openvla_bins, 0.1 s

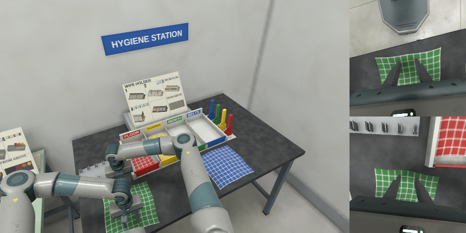R -273 378 1089, 4 80 60, 93 -24 26, 46. L -199 492 933, 4 80 60, -93 24 -27, 47. Base. Camera 982, -4 -80 -60

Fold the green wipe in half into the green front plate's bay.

129 129 129 128 128 128 92 128 129 129 128 128 128 95 128 128 128
